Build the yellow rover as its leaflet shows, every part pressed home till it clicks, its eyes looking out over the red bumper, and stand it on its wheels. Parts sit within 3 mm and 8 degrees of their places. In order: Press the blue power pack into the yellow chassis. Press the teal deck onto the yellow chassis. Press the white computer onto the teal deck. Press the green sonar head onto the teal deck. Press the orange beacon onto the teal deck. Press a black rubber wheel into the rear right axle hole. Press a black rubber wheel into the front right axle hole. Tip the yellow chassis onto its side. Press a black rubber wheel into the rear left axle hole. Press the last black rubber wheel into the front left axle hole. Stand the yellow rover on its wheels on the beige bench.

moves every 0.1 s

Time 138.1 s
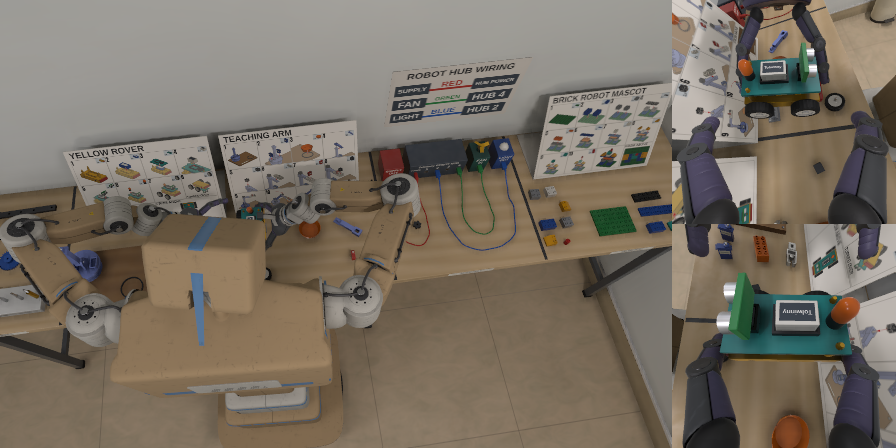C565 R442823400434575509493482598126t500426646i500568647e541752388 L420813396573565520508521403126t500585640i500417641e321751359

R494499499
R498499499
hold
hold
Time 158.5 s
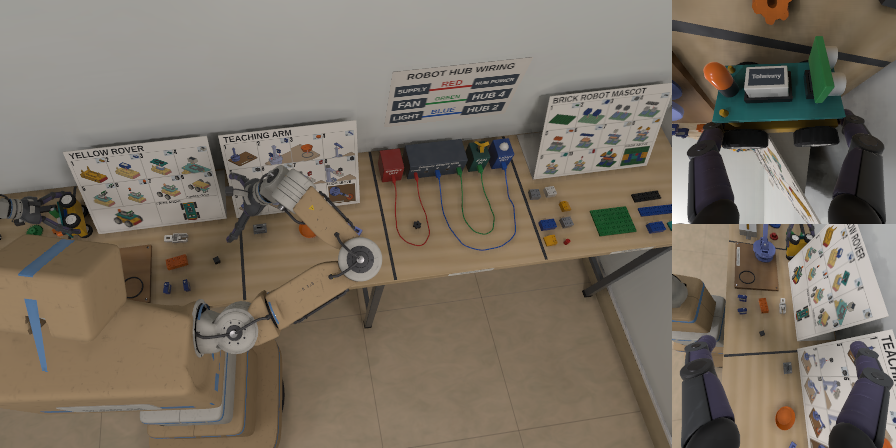C565 R432772392433573512497481598126t500414639i500585640e514730339 L289837420562573529460497592126t500571646i500429646e255754348

L501509498
hold
L500508498
hold
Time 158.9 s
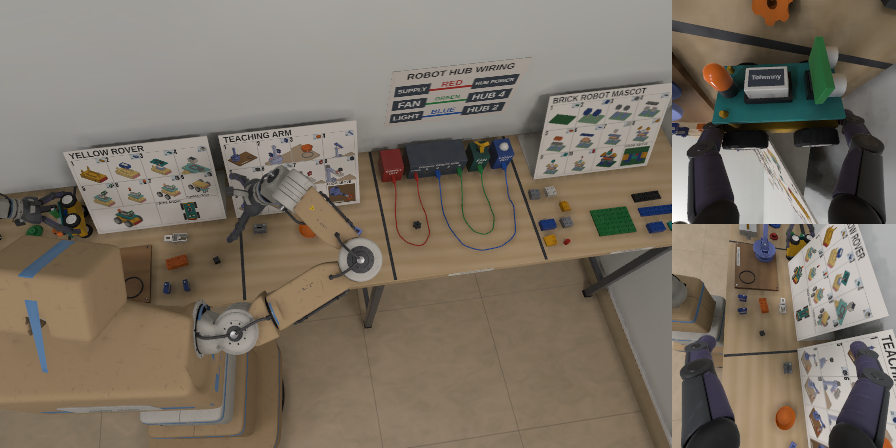C565 R432772392433573512497481598126t500414639i500585640e514730339 L289838420562573528460499592126t500571646i500429646e256755349

hold
L500493495501500501500
L501477494
L501461492501500500500e487473487
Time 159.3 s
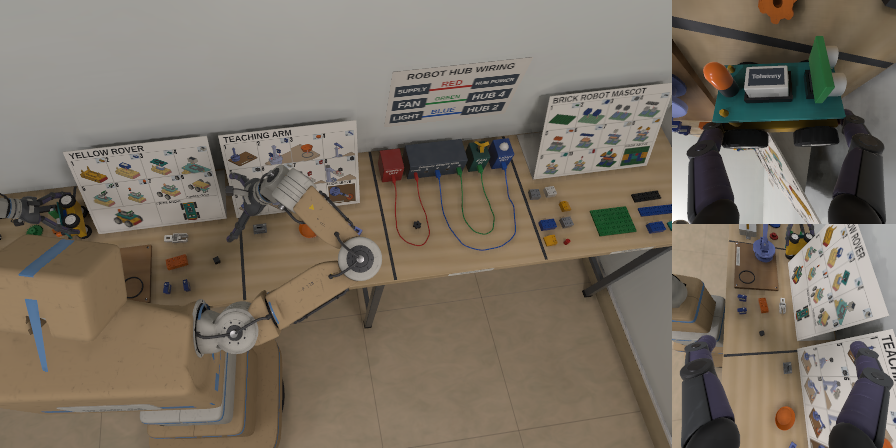C565 R432772392433573512497482598126t500414639i500585640e514730339 L289835419562573528460499592126t500571646i500429646e254753348

L501450489e486468485
L501443486e487468481
L502438485e487470479
L501434485e490471479
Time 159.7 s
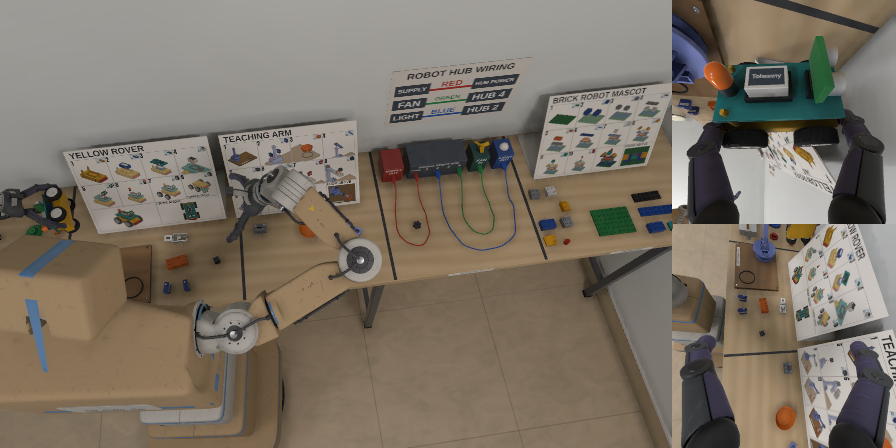C565 R432772392433573512497481598126t500414639i500585640e514730339 L289817415562573529459498591126t500571646i500429646e248740339

L503434485499500499500e493473481
L513446484494495497500e496481486
L526460484489490495500e498489492
L542486486482483492500e501498502
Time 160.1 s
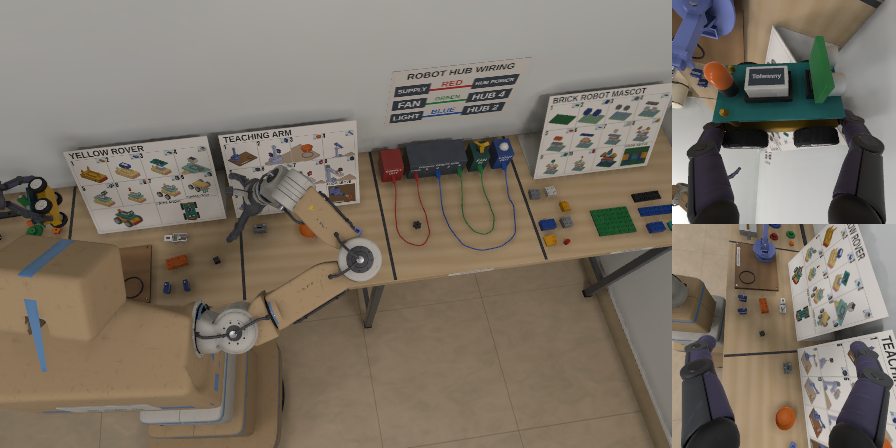C565 R432772392433573512497481598126t500414639i500585640e514730339 L294793409562573529453506588126t500571646i500429646e245732331

L555508487477478489500e505504511
L561520488474475488500
L559521489474475488500
L561521489474474488500
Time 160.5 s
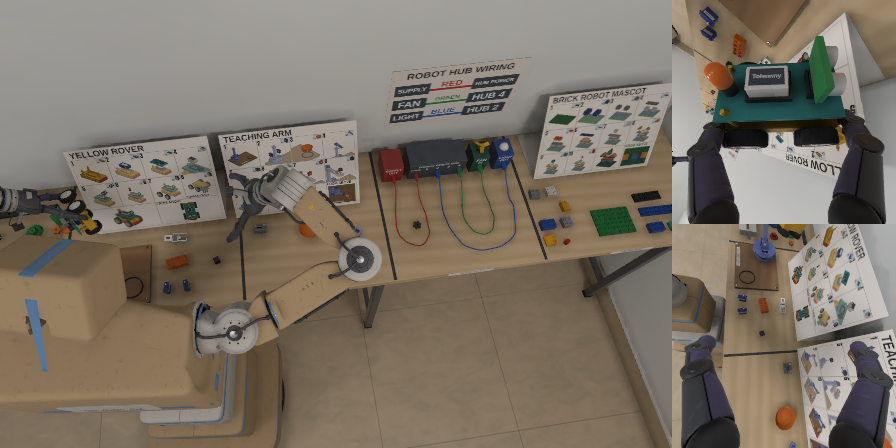C565 R432772392433573512497481598126t500414639i500585640e514730339 L314798405563573525433536564126t500572646i500429646e247735337

L560521488474474488500
L560521488474475489500
Re499500502 L559521489474475489500e526515534
L561522489473474490500e531517535
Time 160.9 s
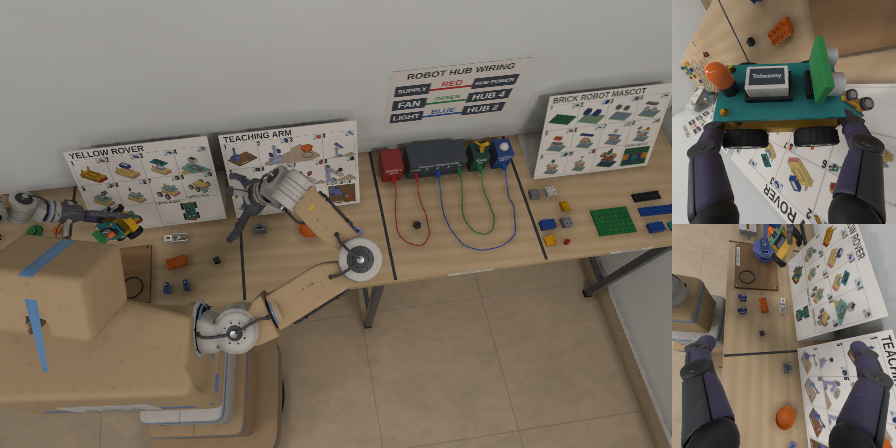C565 R432772392433573512497481598126t500414639i500585640e514730339 L342809400566572521425565512126t500572646i500429646e255741349

L560522489472474490500e534519534
L561522488472474490500e539525533
L560521489473475490500e541527529
L559522489473475491500e543528525
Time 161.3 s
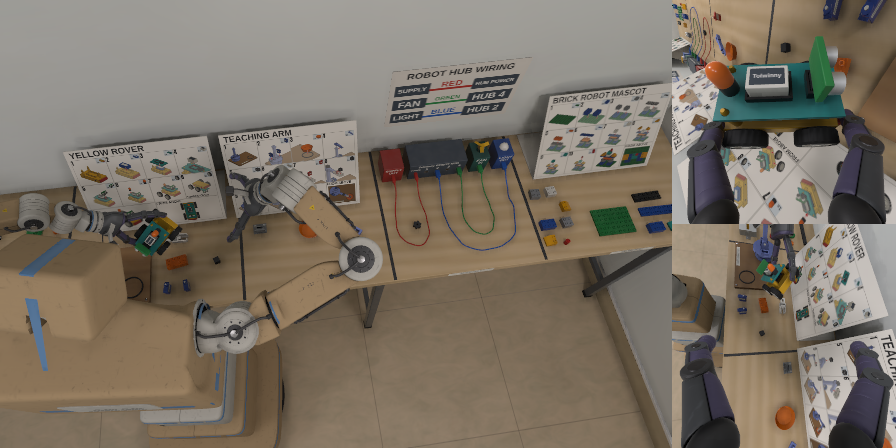C565 R433772392433573512497481598126t500414639i500585640e514730339 L367818396568571518439568460126t500572646i500429646e270750362

L560522489472474491500e548530522
L560522488472475492500e550532517
L560522488472475492500e551533512
L557521489473476492500e551533506
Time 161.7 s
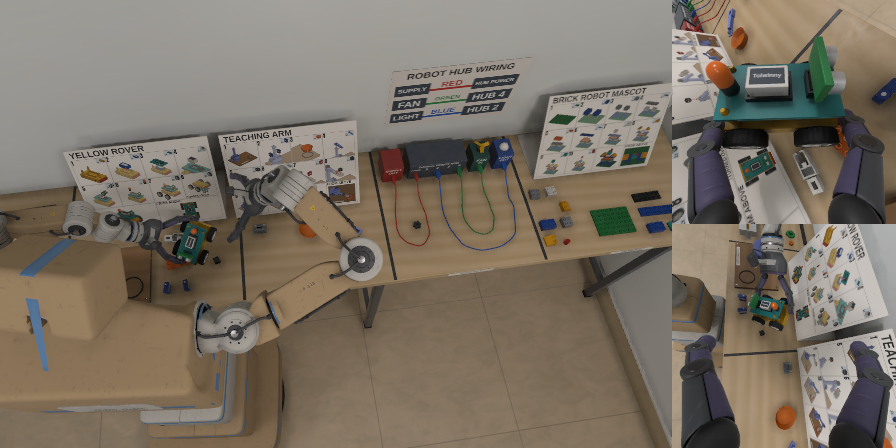C565 R433772392433573512497481598126t500414639i500585640e514730339 L392829391570570514468548418126t500572646i500429646e290762370

L554519490474477493500e548532500
L550518490476478494500e547529496
L546517491478480495500e545525493
L539514493481484495500e538521491
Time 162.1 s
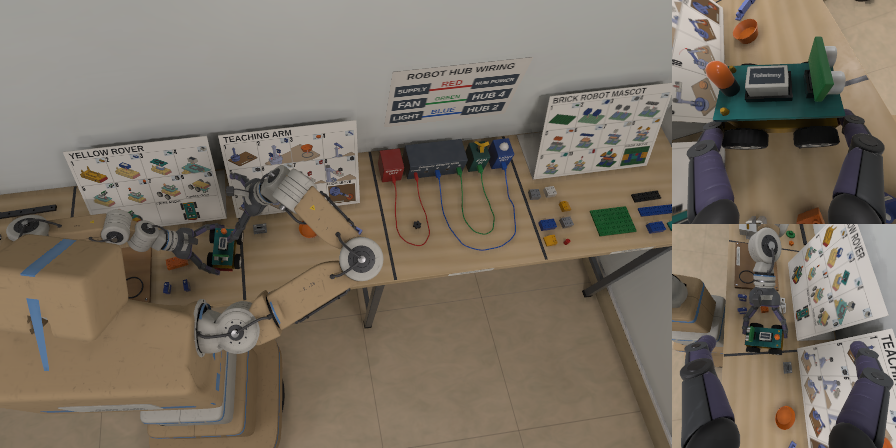C565 R433772392433573512497481598126t500414639i500585640e514730339 L410836388571569512496521402126t500572646i500429646e309774369

L532514493484486496500e533519490
L522516495489490497500e525519488
L513516496494494498500e517519487
L505514498e510514490
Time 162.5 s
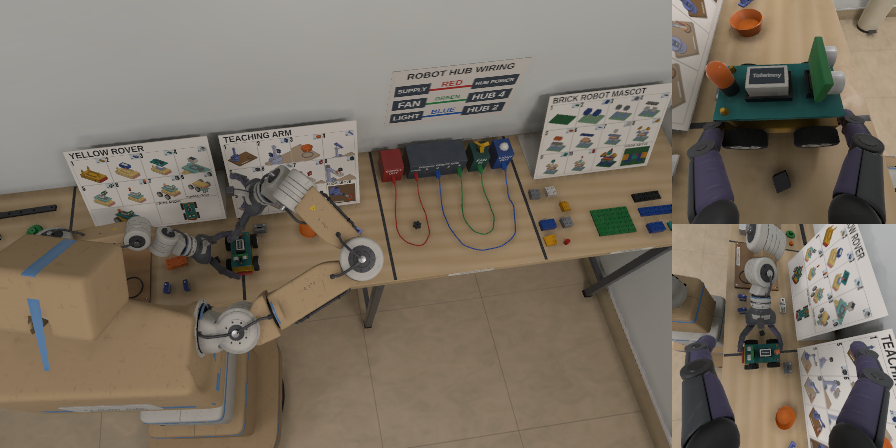C565 R433772392433573512497481598126t500414639i500585640e514730340 L423844386572568510514499401126t500572646i500429646e320782364

L501510498500499499500e506508495
L499507499
L498504499
L499502499
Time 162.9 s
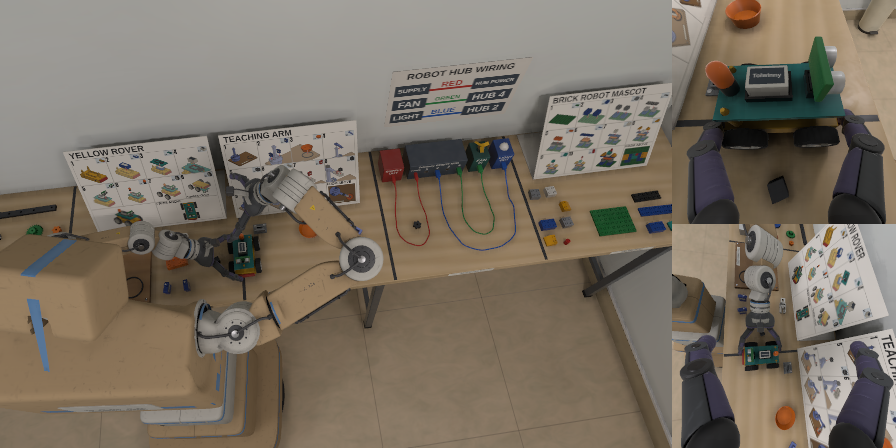C565 R433772392433573512497481598126t500414639i500585640e514730340 L424848386573568510515499401126t500572646i500429646e321784362

L499500499
L499499499
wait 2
Lt500476505i500536505
L499498499t500499500i500500501
L499497499t500502500i500498500
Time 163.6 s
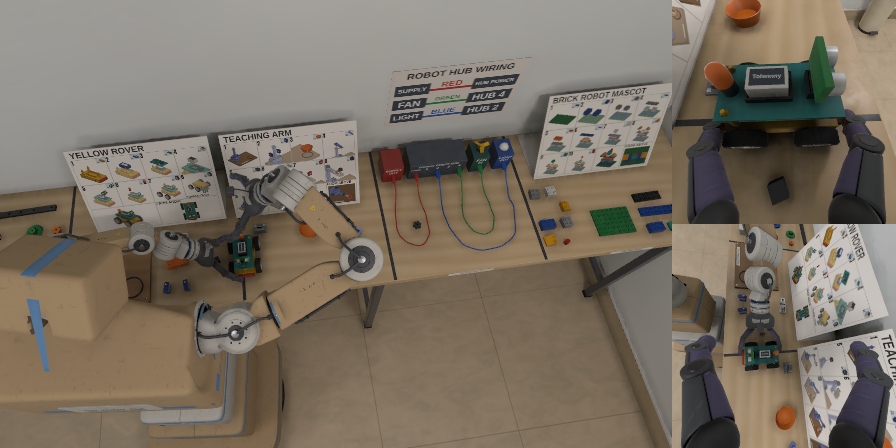C565 R433772392433573512497481598126t500414639i500585640e514730340 L424849386573568510515499401126t500573645i500427646e321784362

L499494499t500504500i500496500
L499488498t500509496i500492496
L499481498t500517490i500483490
L498471499t500512492i500487492
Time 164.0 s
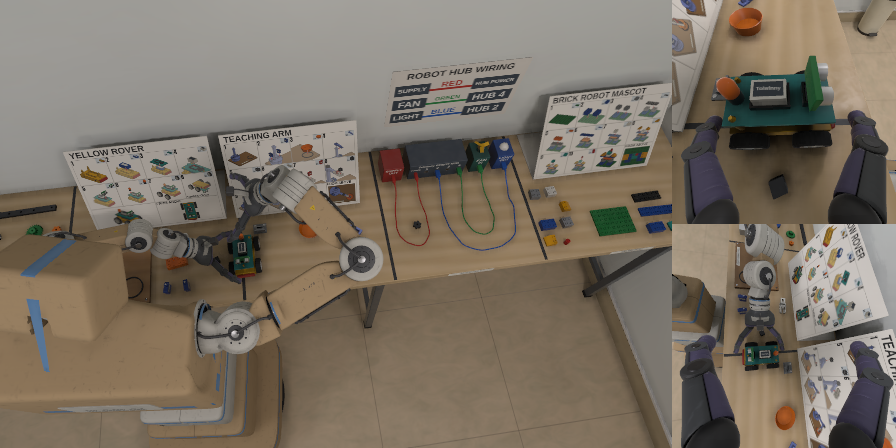C565 R433772392433573512497481598126t500414639i500585640e514730340 L424843386573568510515499401126t500586640i500416641e320783363

L499463499i500492495
L499461499e498488507
L499464499e500493504
L499469499t500499500e502496502
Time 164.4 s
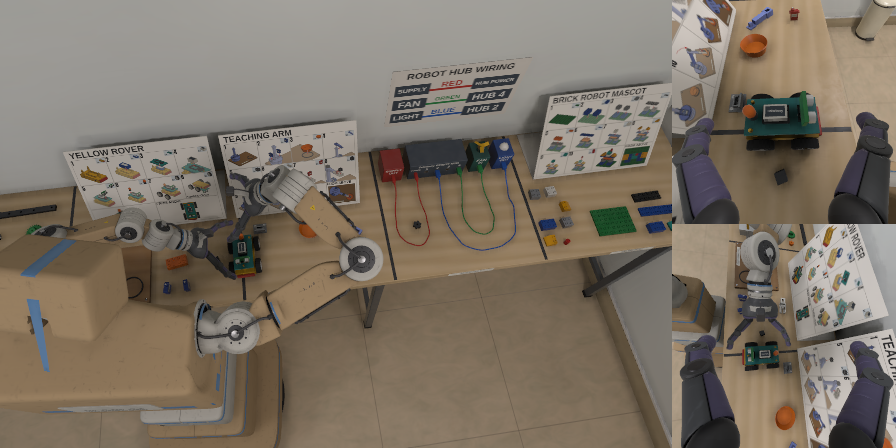C565 R433772392433573512497481598126t500414639i500585640e514730340 L423828386573568510515499401126t500589637i500412638e318779366

L499475499
L500480499
L499485499
hold
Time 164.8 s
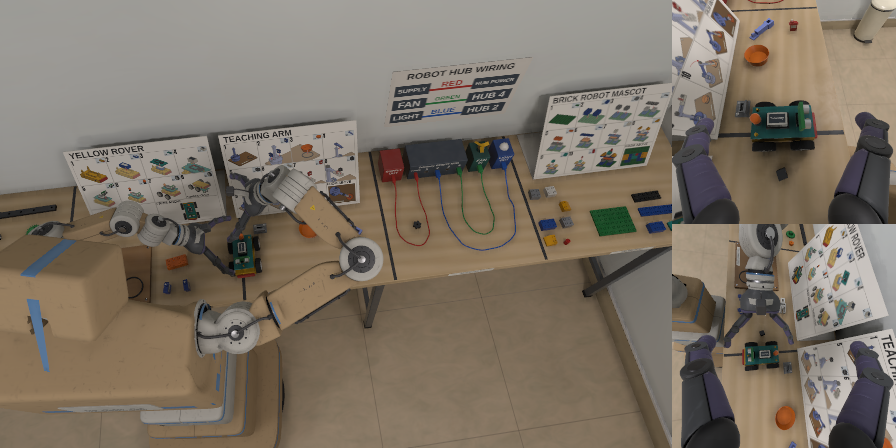C565 R433772392433573512497481598126t500414639i500585640e514730340 L423821386573568510515499401126t500588637i500412638e319777367

L499497499
hold
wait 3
L498498498
hold
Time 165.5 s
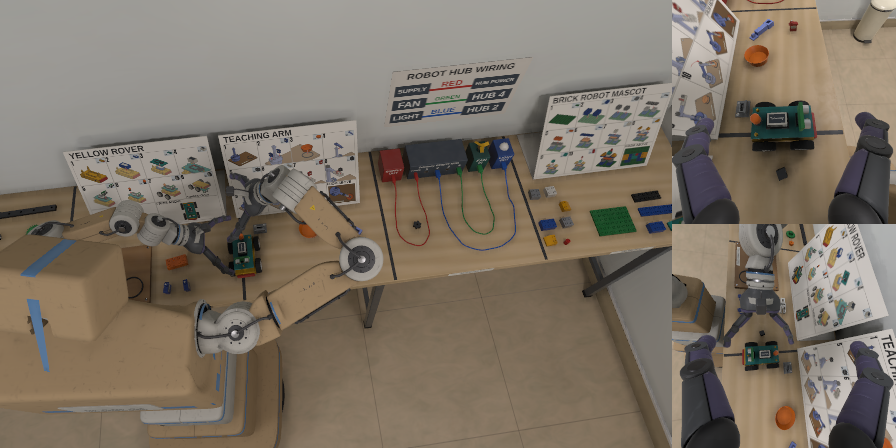C565 R433772392433573512497481598126t500414639i500585640e514730340 L423821386573568510514499401126t500588637i500412638e319776367

hold
L498499499
hold
hold
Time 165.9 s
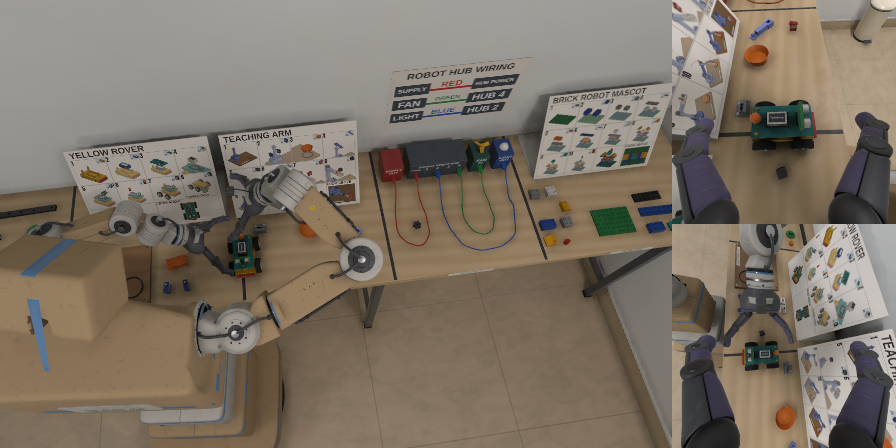C565 R433772392433573512497481598126t500414639i500585640e514730340 L423821386573568510514499401126t500588637i500412638e318777367

hold
hold
hold
hold
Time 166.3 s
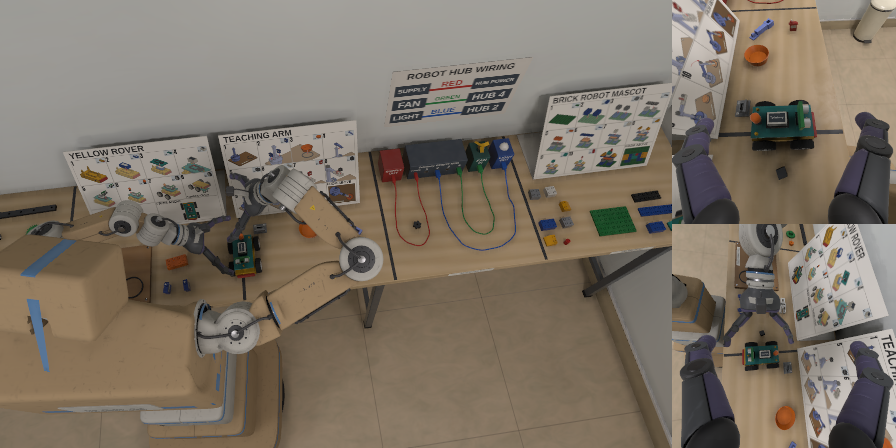C565 R433772392433573512497481598126t500414639i500585640e514730340 L423821386573568510515499401126t500588637i500412638e318777367

done
